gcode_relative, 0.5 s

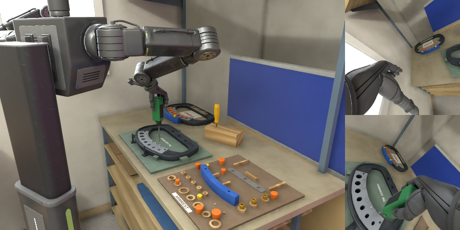R 408 -110 238, 1 0 -100, 100 -1 1, 36, tips 12 12 105, 18 60 105, 4 61 106, -10 61 102, -23 55 92. L 383 401 488, 0 0 -100, -100 0 0, 81, tips 13 10 103, 18 -89 104, 3 -90 105, -11 -90 102, -24 -88 86. Base. Camera -530 -805 609, 79 52 -33, 54 -84 -2

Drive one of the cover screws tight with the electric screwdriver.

T1 G91 G1 X0.8 Y-0.4 Z-0.5 A0.0 B0.0 C0.0 S21.0
